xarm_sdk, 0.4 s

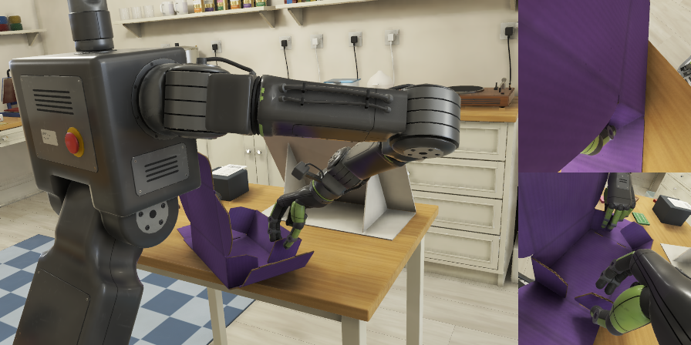R 315 -126 882, -34 17 -93, 26 96 8, 24, tips 15 29 124, 23 68 125, 6 67 125, -10 40 65, -21 39 59. L 329 145 832, 1 6 -100, -20 98 6, 0, tips 16 -40 123, 24 -52 126, 7 -53 124, -10 -43 56, -22 -42 51. Base. Camera -434 -757 1335, 71 64 -29, 65 -75 -8
right.set_servo_cartesian([314.6, -125.9, 881.8, 175.2, -21.6, 166.7])
right.set_gripper_position(209)
right.move_thumb(15.3, 28.7, 123.8)
right.move_index(23.4, 67.5, 125.2)
right.move_middle(6.0, 67.2, 124.7)
right.move_ring(-9.6, 40.1, 65.1)
right.move_little(-21.0, 39.2, 58.8)
left.set_servo_cartesian([329.3, 145.0, 832.0, 176.6, 1.5, -168.7])
left.set_gripper_position(0)
left.move_thumb(16.3, -40.4, 123.1)
left.move_index(24.4, -52.4, 126.0)
left.move_middle(6.9, -52.9, 124.1)
left.move_ring(-10.0, -43.1, 55.6)
left.move_little(-21.9, -42.2, 50.7)
base.move(0.0, 0.0, 0.0)

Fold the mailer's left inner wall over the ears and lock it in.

right.set_servo_cartesian([308.9, -123.0, 866.9, 175.1, -21.5, 166.8])
right.set_gripper_position(231)
right.move_thumb(15.2, 27.2, 124.0)
right.move_index(23.4, 66.3, 125.2)
right.move_middle(6.0, 65.4, 125.2)
right.move_ring(-9.6, 40.2, 66.5)
right.move_little(-20.5, 39.1, 59.3)
left.set_servo_cartesian([327.9, 145.0, 829.0, 176.5, 1.5, -168.6])
left.set_gripper_position(4)
left.move_thumb(21.0, -65.4, 111.0)
left.move_index(21.2, -41.5, 121.6)
left.move_middle(4.7, -37.1, 114.3)
left.move_ring(-10.2, -42.6, 55.8)
left.move_little(-21.2, -41.3, 51.5)
